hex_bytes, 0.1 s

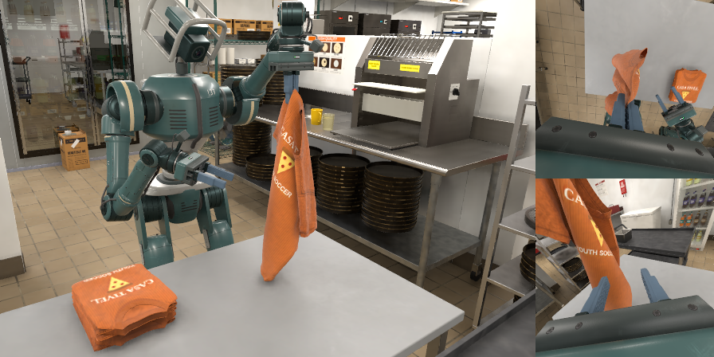R -104 366 1066, 94 26 -23, -24 0 -97, 55. L 65 161 1130, 3 100 -4, -86 0 -51, 3. Base. Camera 675, 1 32 95, 100 -2 0

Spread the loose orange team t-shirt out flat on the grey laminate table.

8008008008008008007EF800800800800800800FFF800800800
